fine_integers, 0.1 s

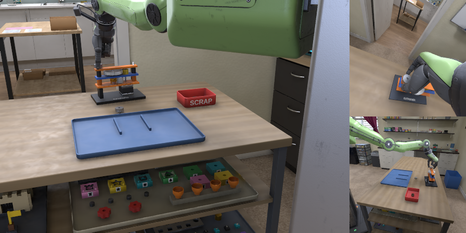R 714 -400 986, 2 18 -98, 67 -73 -11, 18, tips 15 24 124, 15 71 126, 7 44 65, -10 42 58. Base. Camera -135 445 1245, 51 -78 -36, -84 -54 -1
71438,-39951,98585,-27818,-10751,-1303,1842,1496,2390,12417,1545,7078,12555,685,4385,6463,-1000,4240,5789,0,0,0

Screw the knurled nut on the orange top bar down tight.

71298,-39926,98658,-25767,-16928,2152,1976,1479,2226,12419,1546,7113,12560,685,4385,7063,-1000,4040,6389,-16,-2,-2
